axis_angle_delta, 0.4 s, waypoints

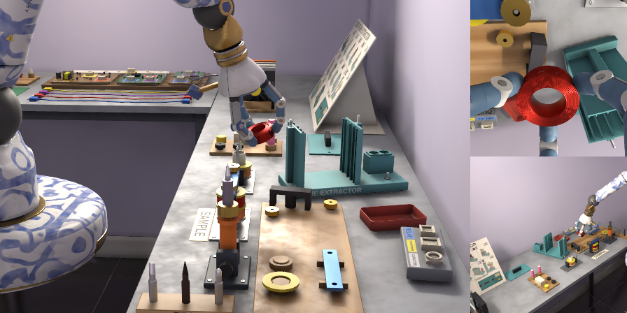R 484 240 166, 32 17 -93, 37 88 29, 46, tips 0 -33 146, 27 16 146, -25 14 146. Camera 607 -996 525, -13 94 -31, 99 14 0

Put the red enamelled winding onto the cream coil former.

position: -4.9 12.9 -3.0; rotation: -0.46 0.89 -0.06 20.6; gripper: 3.2; thumb: 0.0 1.3 -0.4; index: -1.7 -1.0 -0.7; middle: 1.7 -0.8 -0.6
